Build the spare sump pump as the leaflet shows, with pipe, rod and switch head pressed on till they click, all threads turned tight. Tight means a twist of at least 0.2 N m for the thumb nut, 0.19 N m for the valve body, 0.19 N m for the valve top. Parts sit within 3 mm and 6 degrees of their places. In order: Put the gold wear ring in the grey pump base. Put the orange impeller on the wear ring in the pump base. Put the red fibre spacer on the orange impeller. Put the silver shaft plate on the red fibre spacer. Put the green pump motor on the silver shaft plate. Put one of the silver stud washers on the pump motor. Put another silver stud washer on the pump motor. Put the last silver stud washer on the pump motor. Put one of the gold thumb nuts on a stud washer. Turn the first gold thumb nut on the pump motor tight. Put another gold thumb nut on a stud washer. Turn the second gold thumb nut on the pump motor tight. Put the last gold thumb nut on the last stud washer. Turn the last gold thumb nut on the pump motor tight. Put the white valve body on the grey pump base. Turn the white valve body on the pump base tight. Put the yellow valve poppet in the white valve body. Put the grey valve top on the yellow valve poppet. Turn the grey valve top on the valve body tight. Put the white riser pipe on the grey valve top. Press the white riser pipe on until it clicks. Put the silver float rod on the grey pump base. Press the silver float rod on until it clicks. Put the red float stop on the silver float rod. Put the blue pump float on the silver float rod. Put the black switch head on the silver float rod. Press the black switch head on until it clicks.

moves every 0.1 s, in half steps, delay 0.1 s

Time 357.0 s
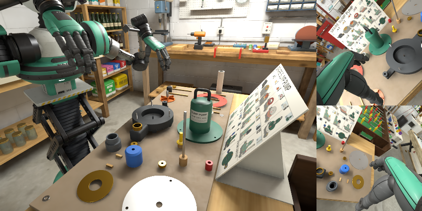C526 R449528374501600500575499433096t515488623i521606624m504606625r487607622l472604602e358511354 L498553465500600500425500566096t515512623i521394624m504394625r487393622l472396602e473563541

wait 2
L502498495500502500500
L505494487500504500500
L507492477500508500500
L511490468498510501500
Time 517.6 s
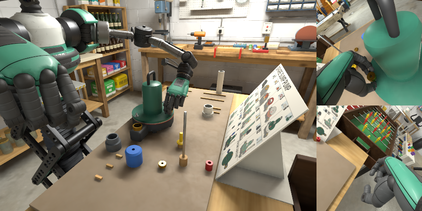C526 R465533302501600501594499465014t518526607i517568608m507543574r490541566l478539560e362514312 L513587417483599496522508597018t515473625i524438626m506440626r490460566l479461560e482521506

L498496500498458500500t501495499i500504499m500504498
L498500500498508500500t503483495i499508497m499508496r500499498l500500498
L500500498500560500500t505473490i498512495m499513494r500500497
L499500496502592500500t505470488i497514494m499514493l501500497
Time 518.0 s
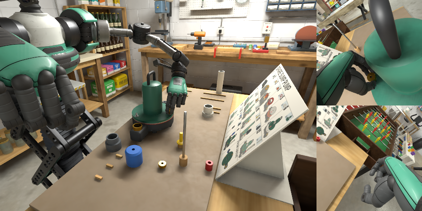C526 R465533302501600500594499465014t518526607i517568608m507543574r490541566l478539560e362513312 L513587417483599496524508597015t515471624i524440626m506441625r490460564l479461558e482521506

L499498496500600500500t503472489i497515494r500500497e517514374
L497498496500602500500t500486496i499508498m500507498r500500499l500500499
L497498496502602500500t498501500i501500500m500499500r500500501l499500501
L498498498t498501500i500499500m500498500
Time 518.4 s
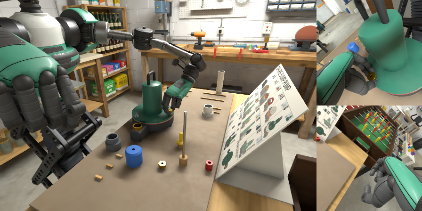C526 R465534302501600500594499465014t518526607i517568608m507543574r490541566l478539560e362513312 L513587416485599508584509554016t517471624i525439626m505441625r490460563l479461557e484524477

L498498500502476500500t498502500i499498500m500498500
L503500504500420498500t499501500i499498500m500497501e512488622
L503498508500400500500t499501500i500497500m500496501
L501498506500398500500t500497500i500506500m501505500r500500502l501500502
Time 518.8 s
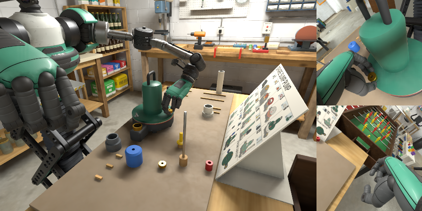C526 R465534302501600501594499465014t518526607i517568608m507543574r490541566l478539560e362514312 L513587417483598502556508582022t515475625i524437626m505438626r490460564l478461558e484523493

L498498502498398498500t500497500i500506500m501505500e480476622
L498498500496418499500i500507500m501501500
L498498502498456500500t501492498i499503498m500503498
L500500502500508500500t503480495i498507497m499508496r500499498l500500498
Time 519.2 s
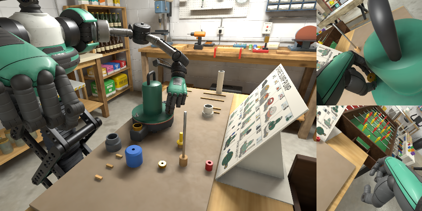C526 R465533302501600501594499465014t518526607i517568608m507543574r490541566l478539560e362513312 L513587416485599493504508600018t514474625i524441626m507439626r490460566l479461560e480519511

L502500498500560500500t505471490i497511495m499514493r500500497
L501498496500592502500t504470489i497514494m499515492l501500497e519520400
L499498496500602502500i497515494m499515493r500500497
L497498496500602500500t500485496i499508498m500507497r500500499l500500499
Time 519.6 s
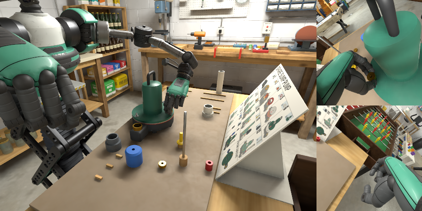C526 R465534302501600500594499465014t518526607i517568608m507543574r490541566l478539560e362514312 L513587417482598502558509581014t517470624i524441625m505441625r491460562l479461557e484523493

L497498496502602500500t499501500i500500501m500499500r500500501l499500501
L498498498502558500500t499501500i500499500m501498501
L500498500502476500500t499502500i500499499m500498500e505490532
L503500504500420498500t498501499i500498499m500497500
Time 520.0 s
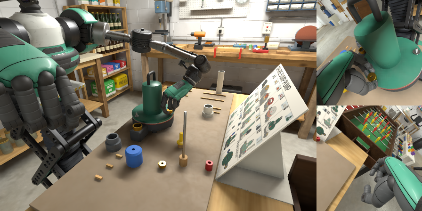C526 R465534301501600501594499465014t518526607i517568608m507543574r490541566l478539560e362514312 L512587416484598508581508557020t518474625i524439626m506439626r491460563l478461558e484524479

L501498506498402500500t499501500i500497500m500496500
L501498506498398500500t499497500i499501500m501505500r499500503l501500502e490484635
L501498504500396500500t499498500i499501500m501505500
L498498500498418500500m500506500
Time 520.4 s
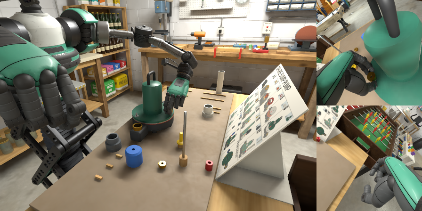C526 R465534302501600501594499465014t518526607i517568608m507543574r490541566l478539560e362514312 L513587417483599496522508597020t515473625i524438626m507439626r490460565l479461559e482521506

L498498500498458498500t500489497i499505498m499505497r500500499l500500499
L500498500500508500500t503477493i499510497m499508495r500500497l500500497
L500500500500560500500t505468488i498513495m499511493e515514441
L499500496500592500500t504474491i498511496m500510495r500500497l501500497
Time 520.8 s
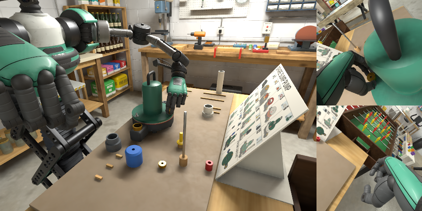C526 R465533302501600500594499465014t518526607i517568608m507543574r490541566l478539560e362514312 L513587417483599496524508597015t516470624i524440625m506440625r490460563l479461557e482521506

L499498494500602500500t502475491i498513495m500512494r500500497
L497498496500602502500t501474490i498514495l501499498e505510358
L497498496502602502500r500500497l500499498
L495496497502580500500l500500498
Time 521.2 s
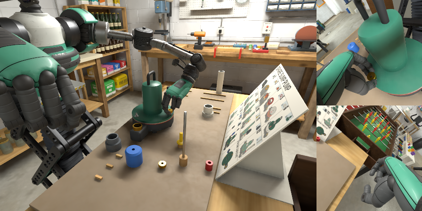C526 R466534302501600500594499465014t518526607i517568608m507543574r490541566l478539560e362513312 L513587417484598508584509554015t517470624i524440625m506440625r490460560l479460555e484524477

L496496499502540500500r500499497l500500498
hold
Lt500473490r500499498l500499498
hold
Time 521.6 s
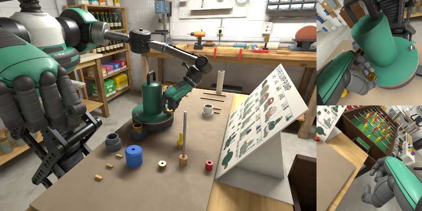C526 R466534302501600501594499465014t518526607i517568608m507543574r490541566l478539560e362513312 L512587417486598511592509538015t517470624i524440625m506441625r490459558l478460552e482525469

Lt500486496i499507498m500505498
Lt501500500i500499500m500501500r500500501l500501501
Lt500501500m500499500
Lt500501500i500498500m500498500
